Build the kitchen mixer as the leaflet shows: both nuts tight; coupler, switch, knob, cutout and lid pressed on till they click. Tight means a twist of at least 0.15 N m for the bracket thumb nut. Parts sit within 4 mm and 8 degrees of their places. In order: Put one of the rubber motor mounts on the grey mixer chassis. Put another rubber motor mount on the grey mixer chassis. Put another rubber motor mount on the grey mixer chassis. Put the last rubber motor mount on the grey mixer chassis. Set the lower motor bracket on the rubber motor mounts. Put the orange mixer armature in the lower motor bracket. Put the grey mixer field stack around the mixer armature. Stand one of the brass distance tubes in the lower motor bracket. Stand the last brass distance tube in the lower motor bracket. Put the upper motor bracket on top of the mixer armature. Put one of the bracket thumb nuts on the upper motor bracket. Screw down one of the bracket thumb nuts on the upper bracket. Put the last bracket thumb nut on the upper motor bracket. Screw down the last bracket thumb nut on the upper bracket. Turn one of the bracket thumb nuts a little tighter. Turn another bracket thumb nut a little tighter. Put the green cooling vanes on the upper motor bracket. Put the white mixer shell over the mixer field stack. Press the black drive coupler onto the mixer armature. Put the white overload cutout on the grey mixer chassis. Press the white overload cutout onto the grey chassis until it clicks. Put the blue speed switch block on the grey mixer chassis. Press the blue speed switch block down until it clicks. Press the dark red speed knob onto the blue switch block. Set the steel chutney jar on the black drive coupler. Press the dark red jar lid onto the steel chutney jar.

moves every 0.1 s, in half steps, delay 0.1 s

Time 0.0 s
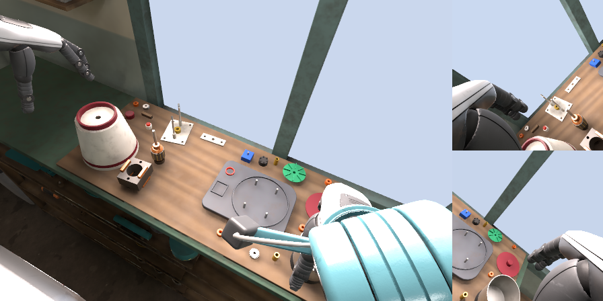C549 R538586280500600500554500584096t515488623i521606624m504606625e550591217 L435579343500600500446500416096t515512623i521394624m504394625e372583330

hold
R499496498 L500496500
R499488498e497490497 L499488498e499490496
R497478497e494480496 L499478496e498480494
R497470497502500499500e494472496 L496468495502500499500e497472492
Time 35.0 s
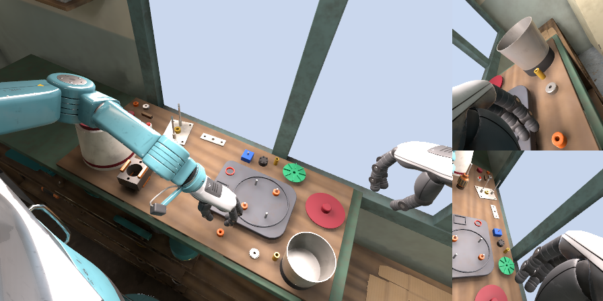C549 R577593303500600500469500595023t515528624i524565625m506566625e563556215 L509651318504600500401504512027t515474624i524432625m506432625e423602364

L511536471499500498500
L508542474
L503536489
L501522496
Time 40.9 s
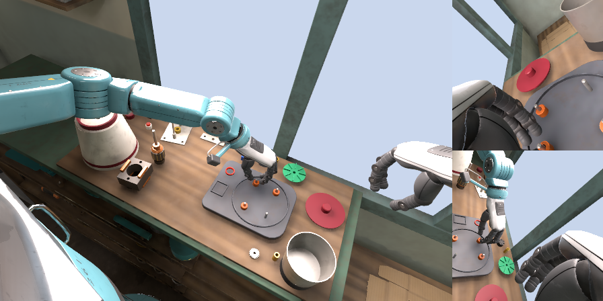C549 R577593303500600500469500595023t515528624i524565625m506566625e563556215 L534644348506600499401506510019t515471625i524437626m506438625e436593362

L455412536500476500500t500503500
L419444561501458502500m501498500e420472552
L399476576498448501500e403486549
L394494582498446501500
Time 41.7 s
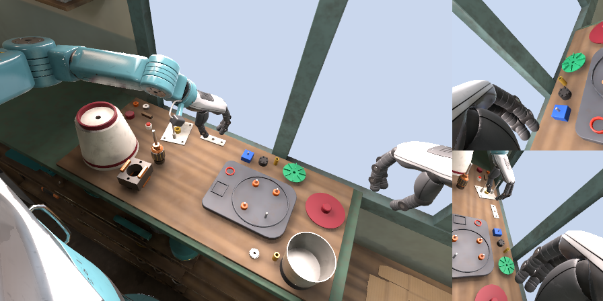C549 R577593303500600500469500595023t515528624i524565625m506566625e563557215 L501631374506600502413506452027t515474625i524432625m507432625e407587375

L394504582499444503500e421490503
L394504580501444502500e425492497
L392504580501444502500e431492496
L392504582501444502500e437488494
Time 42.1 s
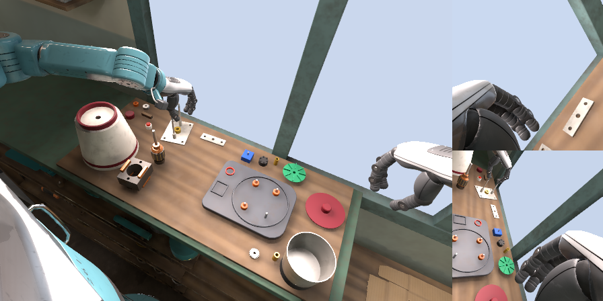C549 R577593303500600500469500595023t515528624i524565625m506566625e563556215 L478632391504600504439505421027t515474625i524432625m507432625e389586376

L394504582499444503500
L394502582499444503500
L394504582501444502500
L394504582501444502500
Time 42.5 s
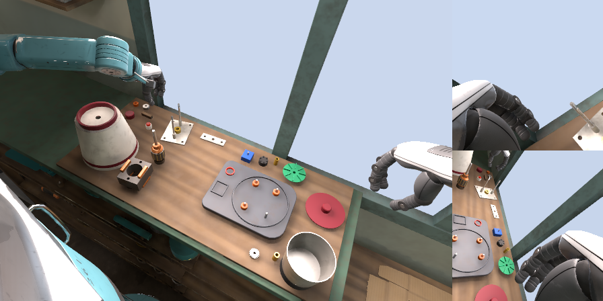C549 R577593303500600500469500595023t515528624i524565625m506566625e563556215 L456632408502600504475504403027t515474625i524432625m507432625e377584374

L396514579501446502500
L403526575500448500500e477494493
L423550559500460500500
L448568540501472502500
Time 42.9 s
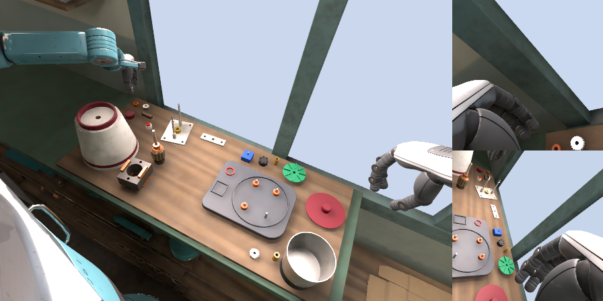C549 R577593303500600500469500595023t515528624i524565625m506566625e563556215 L435637424500600504513504401027t515474625i524432625m507432625e370583372

L473574520501486502500
L492562507
L498536501
L500512500
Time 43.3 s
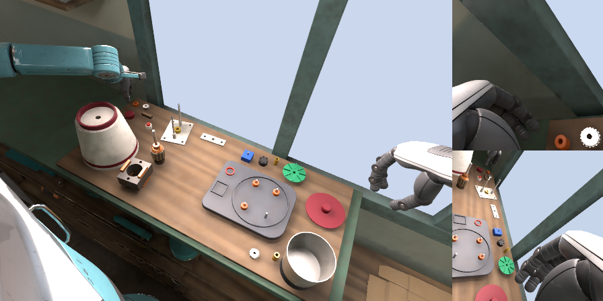C549 R577593303500600500469500595023t515528624i524565625m506566625e563556215 L430650428499600504522504403027t515474625i524432625m507432625e370587371

hold
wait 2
L516520509500498500500
L527538516
L521546514
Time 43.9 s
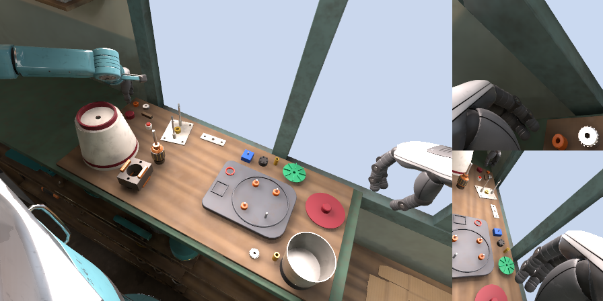C549 R577593303500600500469500595023t515528624i524565625m506566625e563556215 L431652429499600504522504403027t515474625i524432625m507432625e372589371

L509536508
L501522502502500499500
hold
hold
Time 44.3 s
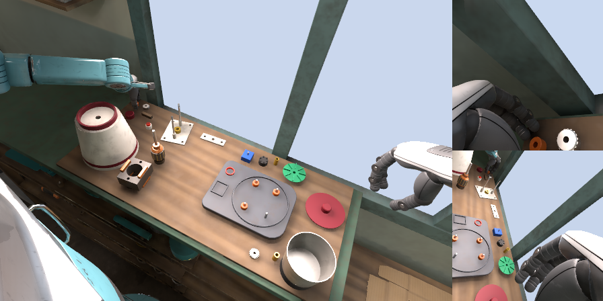C549 R577593303500600500469500595023t515528624i524565625m506566625e563556215 L434660431499600504523504403027t515474625i524432625m507432625e377593372

Lt501500500
hold
Lt501494500i500505500m500505500
hold
Lt500494500i500505500m500505500
Lt500493499i500505500m500506500
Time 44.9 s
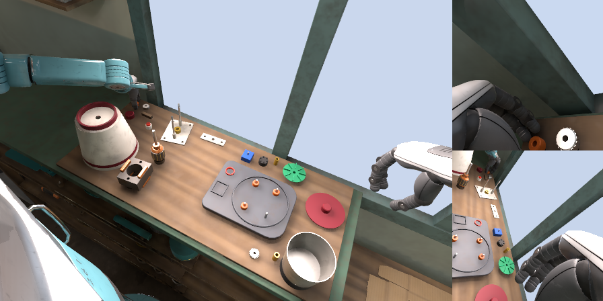C549 R577593303500600500469500595023t515528624i524565625m506566625e563556215 L434659430499600504523504403020t515471625i524436625m507436625e376593371

Lt500493499i500505500m500505500
Li500505500m500506500
Lt500499500i500505500m500501500
Lt501496499i499502499m500502499
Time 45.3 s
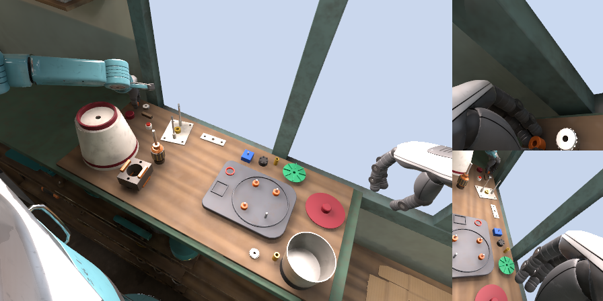C549 R577593303500600500469500595023t515528624i524565625m506566625e563556215 L434660431499600504523504403012t515468625i524441626m507441626e376593371

Lt501490497i499504498m499505497
Lt502484494i498506497m499508496
L500492500t502483494
L500478500i499508498
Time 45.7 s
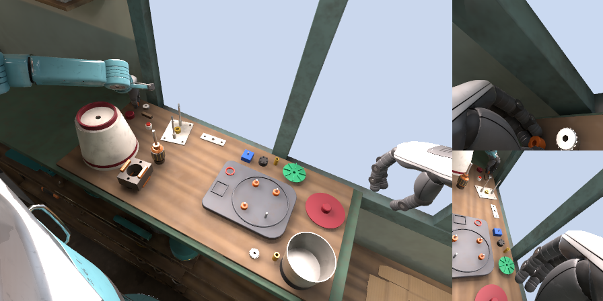C549 R577593303500600500469500595023t515528624i524565625m506566625e563556215 L434660431499600504523504403010t515466624i524441625m506442625e376593371

L497452492t501485495i499508497
L492426484e473464503
L489406472e465454501
L491398461500502500500
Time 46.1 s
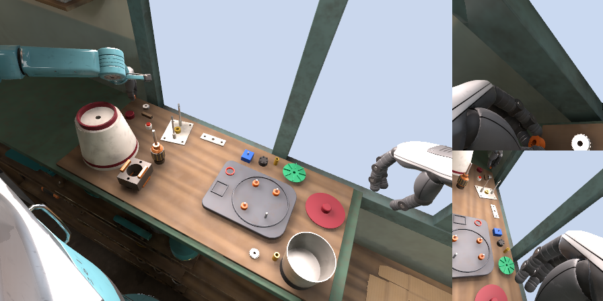C549 R577593303500600500469500595023t515528624i524565625m506566625e563556215 L433648428499600505523505403009t515466624i524441625m506442625e373589372

L509408444498510501500
L537430429499520503500
L561458418499526503500
L580482417498530501500
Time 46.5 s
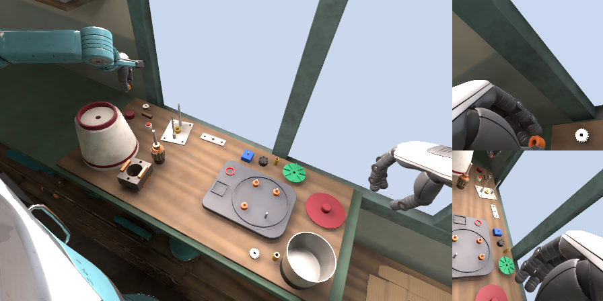C549 R577593303500600500469500595023t515528624i524565625m506566625e563556215 L437631416499600505513505401009t515466624i524441625m506442625e368582372

L587498418498532501500e547510514
L589506420500532500500e555512513
L590508422500532500500
L589508420498532501500
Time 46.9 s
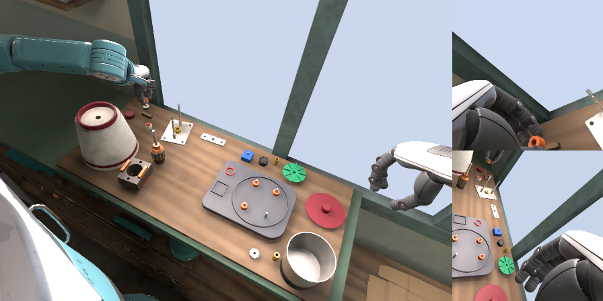C549 R577593303500600500469500595023t515528624i524565625m506566625e563556215 L455630399500600505491505401009t515466624i524441625m506442625e377584374

L587508420498532501500
L587508420499532498500e571516504
L588508422499532498500t500486495e574512501
L590506422499532498500e579512497
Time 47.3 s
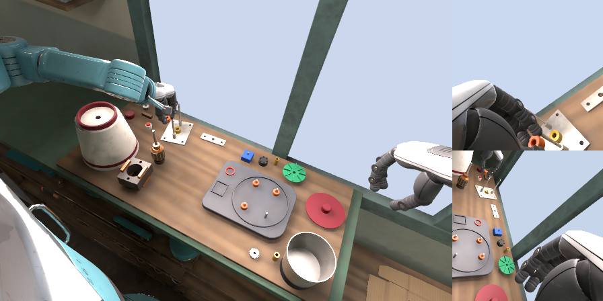C549 R577593303500600500469500595023t515528624i524565625m506566625e563556215 L473632382501600505468505405009t515466624i524441625m506442625e391588375

L589508420498532501500e582514492
L587508420500532500500e582512486
L588508422500532500500e580510482
L588506422499532498500e579508478
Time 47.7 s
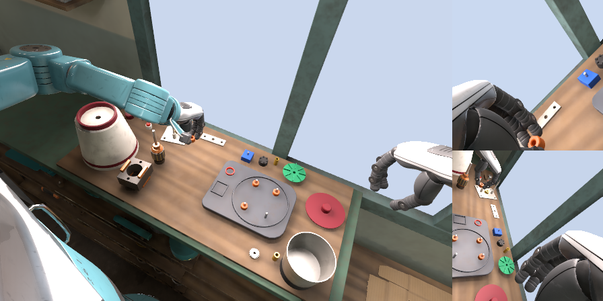C549 R577593303500600500469500595023t515528624i524565625m506566625e563556215 L492634366502600504447505415009t515466624i524442625m506442625e408591374

L590508422499534498500e578508474
L588506422499534498500e578504468
L587506420500532500500e577502464
L587506420500532500500e577500458
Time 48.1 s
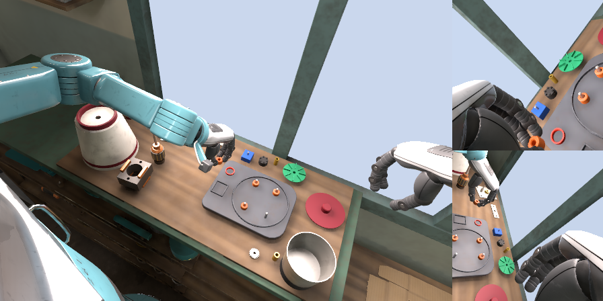C549 R577593303500600500469500595023t515528624i524565625m506566625e563556215 L512635347503600503427504432009t515466624i524442625m506442625e429592366

L587508420499532498500e573500455
L588510422499532498500e570500451
L583518426499530498500e565502447
L577526432499528498500
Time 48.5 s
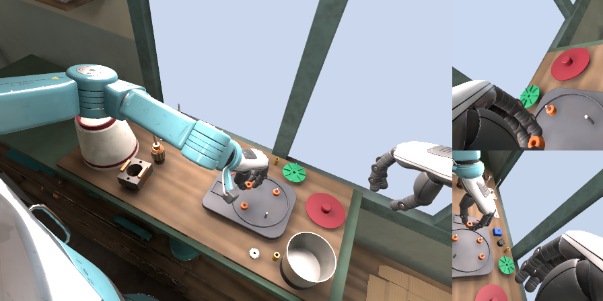C549 R577593303500600500469500595023t515528624i524565625m506566625e563556215 L528637332503600503415504448009t515466624i524442625m506442625e441592359

L559536449499522498500
L534546470499512498500
L513540489499506498500
L504522499
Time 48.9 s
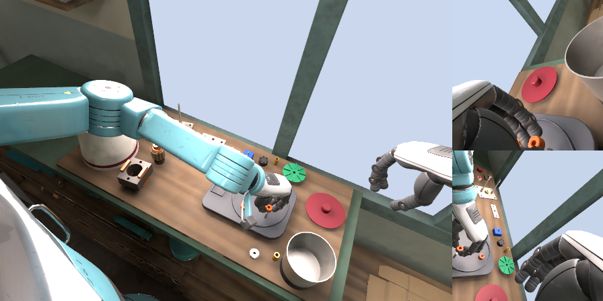C549 R577593303500600500469500595023t515528624i524565625m506566625e563556215 L539645323504600502409504460009t515466624i524442625m506442625e450594348

hold
hold
hold
L496504501
L496508499502500499500
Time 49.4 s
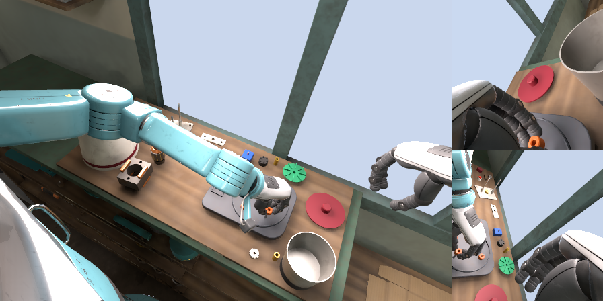C549 R577593303500600500469500595023t515528624i524565625m506566625e563556215 L539647323504600502408505461009t515466624i524442625m506442625e450596348

L497508499
L500506500
L501506502
L500508500
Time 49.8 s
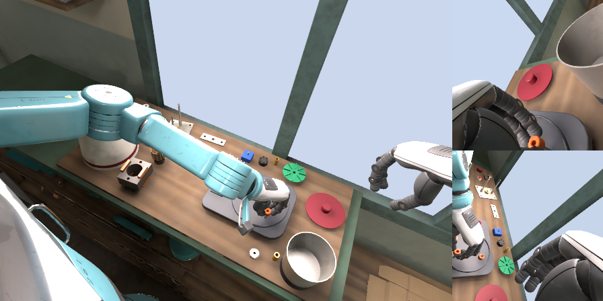C549 R577593303500600500469500595023t515528624i524565625m506566625e563556215 L539648323505600503408505461009t515466624i524442625m506442625e449597348

L500506500
hold
hold
L500514500
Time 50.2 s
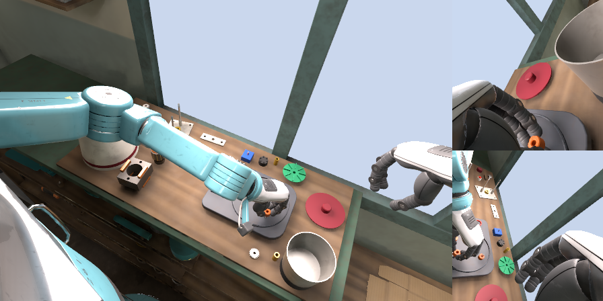C549 R577593303500600500469500595023t515528624i524565625m506566625e563556215 L539649323505600503408505461009t515466624i524442625m506442625e449597347

L500526500
L500528500t501486496i498508497
L500520500
hold
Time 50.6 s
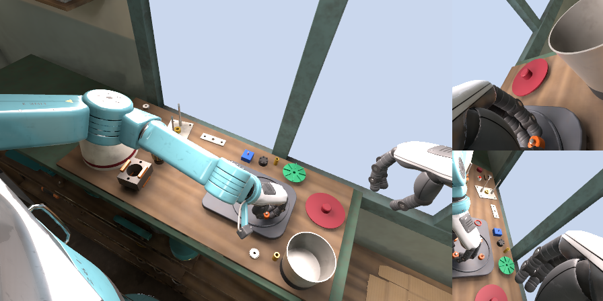C549 R577593303500600500469500595023t515528624i524565625m506566625e563556215 L539653323504600503408505461009t515466624i524442625m506442625e449599347

hold
hold
L500502500500498500500t500493498i499504499m500504499
Lt500501500i500501500m500501500
L500500500500500500500i500499500m500499500
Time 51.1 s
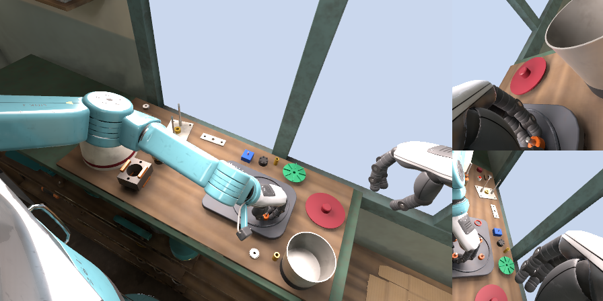C549 R577593303500600500469500595023t515528624i524565625m506566625e563556215 L539654323505600503408505460010t514466624i524442625m506442625e449600346

L498496501t500502500i500499500m500498500
L498476501t500502500i500498500e501484510
L497454505t500503500i500497500m500497500e500472519
L489450537500506500500t500508500i500491499m500491499
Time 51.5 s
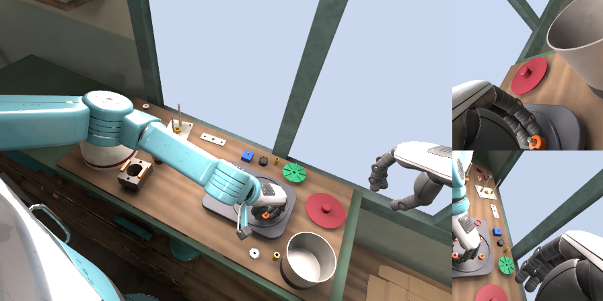C549 R577593303500600500469500595023t515528624i524565625m506566625e563556215 L539652323505600503408505460014t514469624i524439625m506439626e449599347

L478460575500510500500t501507500i500492500
L468478607498514501500
L463494622498518501500
L461502629500520500500e430480557
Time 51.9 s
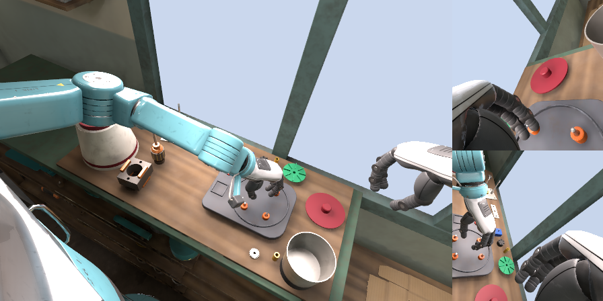C549 R577593303500600500469500595023t515528624i524565625m506566625e563556215 L534644340505600502406505468030t515476624i524431625m506431625e438593360

L461504629500518500500e436478549
L459504630500518500500
L456506628500518500500
L446504623500520500500
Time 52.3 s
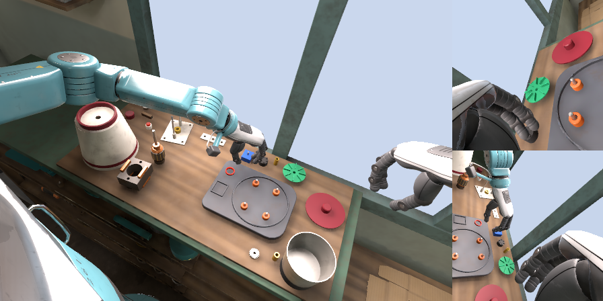C549 R577593303500600500469500595023t515528624i524565625m506566625e563557215 L526645363505600501402505479031t515476624i524431625m506431625e428590367

L430506612501522502500
L409508595501524502500
L396508579500526500500
L384508564500526500500
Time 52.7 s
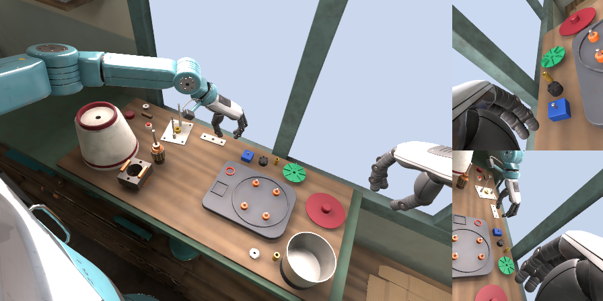C549 R577593303500600500469500595023t515528624i524565625m506566625e563556215 L512646386504600501400504494031t515476624i524431625m506431625e416589372

L382506550501526502500e413498512
L387508540501524502500e422496507
L401506531499522503500
L420506525499518503500
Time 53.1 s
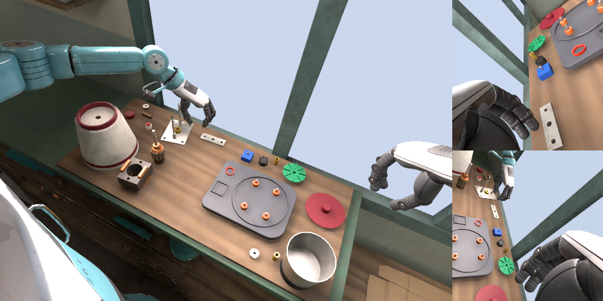C549 R577593303500600500469500595023t515528624i524565625m506566625e563556215 L488647398505600500401504512031t515476624i524431625m506431625e398590375

L439504520501514502500
L466502513
L487502504
L498500501498500501500
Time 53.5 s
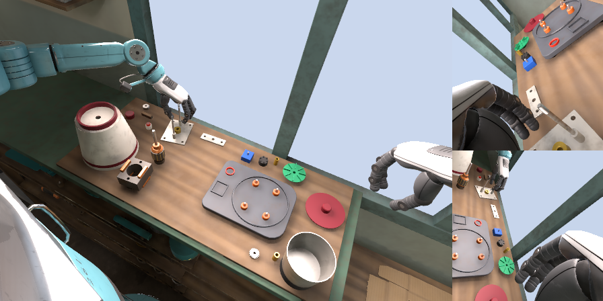C549 R577593303500600500469500595023t515528624i524565625m506566625e563556215 L475648402504600500403504522031t515476624i524431625m506431625e390590375

hold
hold
L499524490
L498548482
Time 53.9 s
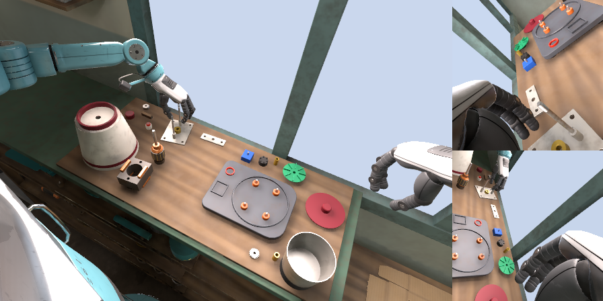C549 R577593303500600500469500595023t515528624i524565625m506566625e563556215 L475648402504600499403504522031t515476624i524431625m506431625e390590375

L499552485
L500540494
L500522500
L500508500
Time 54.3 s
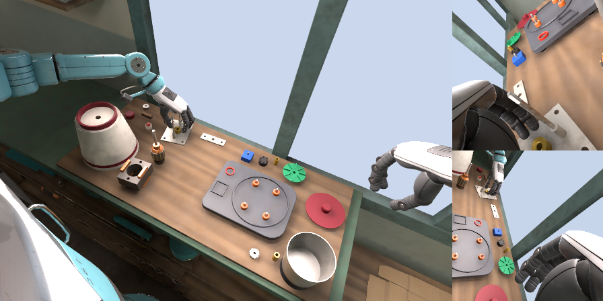C549 R577593303500600500469500595023t515528624i524565625m506566625e563556215 L474657400504600499403504522031t515476624i524431625m506431625e390594373

hold
hold
Lt500495500i500504500m500505500
Lm500509500
Lt500495500i500505500m500504500
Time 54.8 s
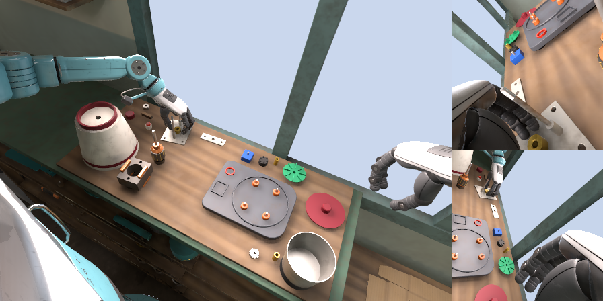C549 R577593303500600500469500595023t515528624i524565625m506566625e563556215 L474658400504600499403504522027t515474624i524433625m506433625e391595373

Lt500496500i500505500m500504500
Lt500501500i500505500m500503500
Lt500497499i499501500m500501500
Lt501488496i499503498m500504498
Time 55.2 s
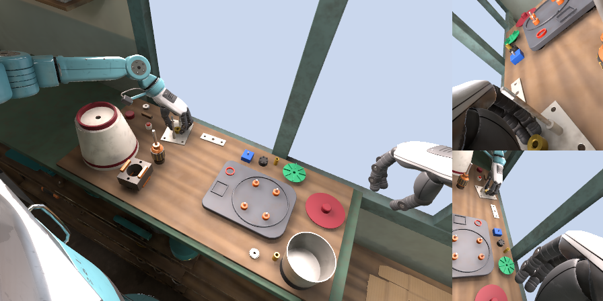C549 R577593303500600500469500595023t515528624i524565625m506566625e563556215 L474658400504600499403504522019t515472624i524438625m506439625e391595373

Lt502478493i498508497m499508496
Lt503474491i498511496m499511495
Lt503475490i498513495m499512494
L501492497t503475490i498515495m500513494
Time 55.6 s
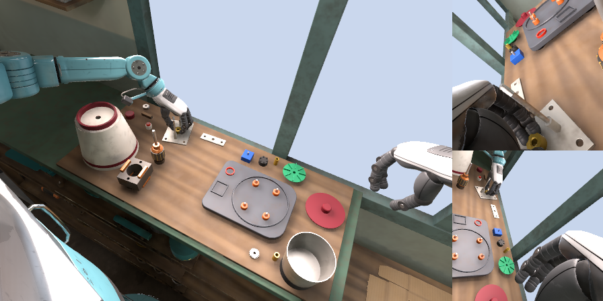C549 R577593303500600500469500595023t515528624i524565625m506566625e563556215 L474658400504600499403504522013t516467623i523438625m506440624e391595373

L504478494
L521468480500502500500t502477491i498514495m500512495
L546462455500506500500t502479492i498513496m499511496e518480509
L568466431500508500500t501481493i498511496m499510496
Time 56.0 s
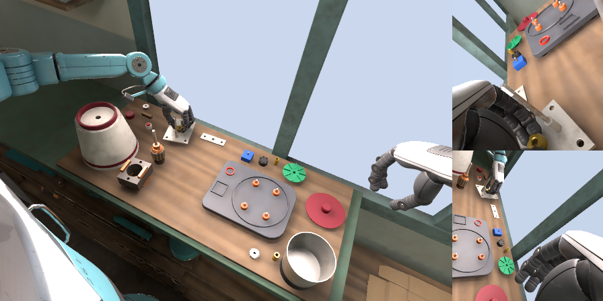C549 R577593303500600500469500595023t515528624i524565625m506566625e563556215 L477654397504600499403504523013t516467623i524439625m506440624e390594374

L578472419500508500500t501483494i498510496m500509496
L582482416500508500500t501485495i498509497m500507497
L584484415500510500500t501486496i498508497
L583484413500510500500t501487496m500506497e570496494
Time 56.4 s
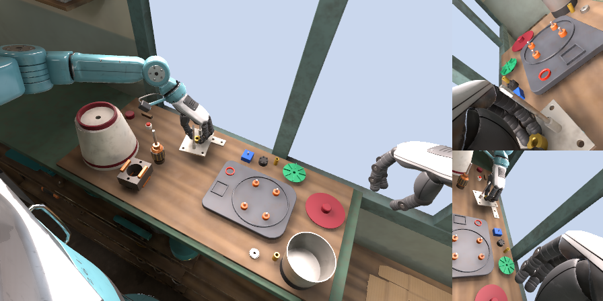C549 R577593303500600500469500595023t515528624i524565625m506566625e563556215 L494649380503600499404503529013t515468624i524439625m506440625e399592374

L585484413499510498500i498507498e573492491
L583484413499510498500
L583486413500508500500
L584484415500508500500
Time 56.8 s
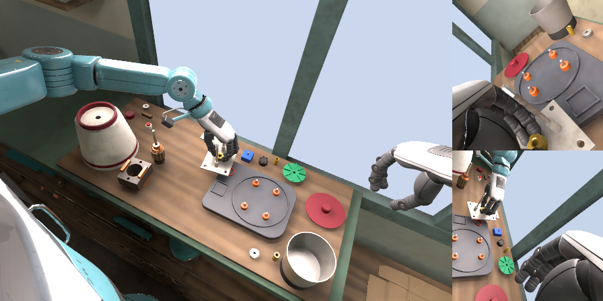C549 R577593303500600500469500595023t515528624i524565625m506566625e563556215 L513646360503600498407504536014t516468624i524438625m506440624e419591371

L583484413500510500500t501485495i498509497
L582486416499510498500
L577490422501508497500e582490456
L565500434502506499500
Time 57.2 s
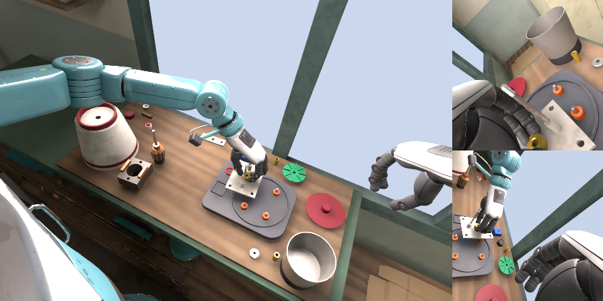C549 R577593303500600500469500595023t515528624i524565625m506566625e563556215 L528643344503600498409504542014t516468624i523438625m506440624e433591365

L546512453500504500500
L527514472499504498500
L511508488
hold
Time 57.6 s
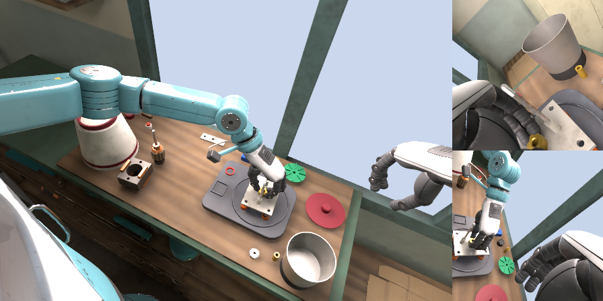C549 R577593303500600500469500595023t515528624i524565625m506566625e563556215 L537645335503600498411504545014t516468624i523438625m506440624e444591357

hold
hold
L499504503501506502500
L499506504499510503500t500484495m500507497
L501506502499508503500
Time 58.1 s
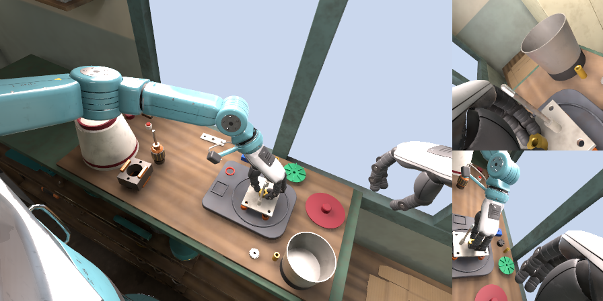C549 R577593303500600500469500595023t515528624i524565625m506566625e563556215 L537646335503600498411504546014t516468624i523438625m506440624e444591356

L500504500
L500506500
L499506503
L500504500
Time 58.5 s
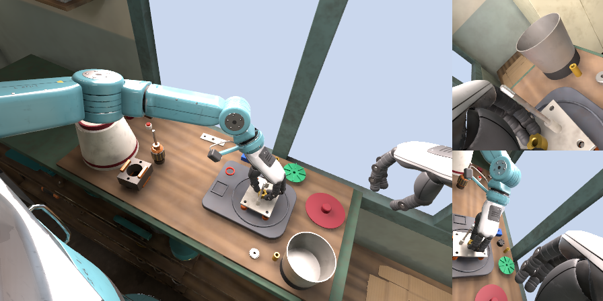C549 R577593303500600500469500595023t515528624i524565625m506566625e563556215 L537647336502600498413503549014t515468624i523438625m506440624e445592355

hold
L500500500
hold
hold
L500506500
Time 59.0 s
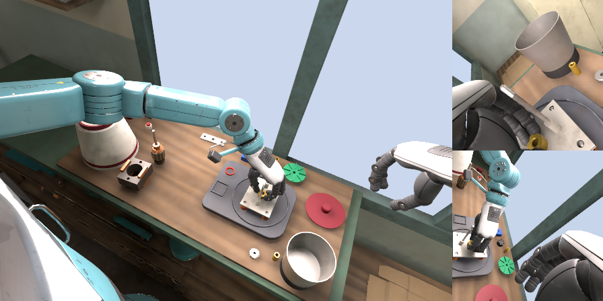C549 R577593303500600500469500595023t515528624i524565625m506566625e563556215 L537648336502600498413503549014t515468624i523438625m506440624e445592354

L500510500
L500510500
L500506500
L500504500
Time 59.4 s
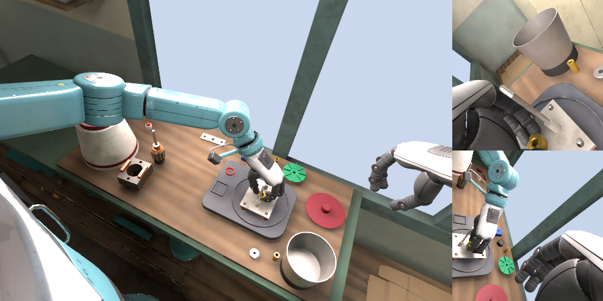C549 R577593303500600500469500595023t515528624i524565625m506566625e563556215 L537650336502600498413503549014t515468624i523438625m506440624e445593354

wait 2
Lt500492498i500504499m500503499
Lt500499500i500500501m500501500
Lt500501500i500499500m500499500
L500496500500502500500t500501500i499498500m500498500
L500476500t500502500i500498500m500497500
L500448500500500500500t500503500i500497500m500497500
L500414500t500505500i500496500m500494500
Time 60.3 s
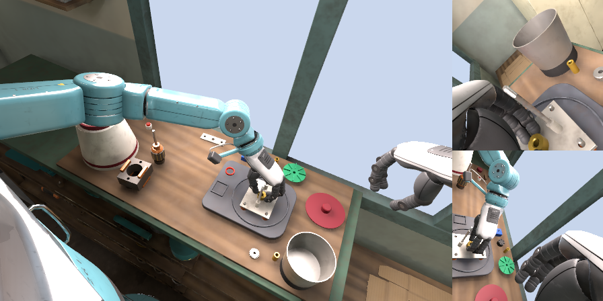C549 R577593303500600500469500595023t515528624i524565625m506566625e563556215 L537647336502600498414503550019t515471624i523436626m506437625e445591355

L494394502t500504500e494442527
L469398515500496500500e468444544
L439420531500490500500e437458559
L408452547500486500500e406478565
